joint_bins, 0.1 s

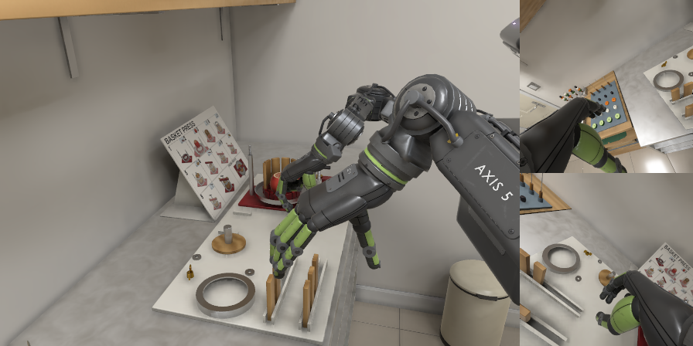R joints 99 53 -90 127 61 -86 82, 449 -181 171, 0 0 -100, 99 -13 0, 21, tips 15 29 125, 24 65 125, 7 65 126, -10 40 66, -22 39 59. L joints 112 65 -74 123 87 -96 58, 405 248 318, 0 -1 -100, -100 -1 0, 96, tips 15 12 123, 21 -106 124, 4 -106 125, -13 -107 122, -28 -104 102. Torso joints 425. Base. Camera 436 693 626, 10 -92 -39, -99 -10 -4

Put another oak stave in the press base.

129 111 124 130 127 121 147 56 128 128 128 128 128 128 128 128 128 128 128 128 128 128 128 128 128 128 128 128 128 128 255 128 128 128 128 128 128 128 128 128 128 128 128 128 128 128 128 128 128 128
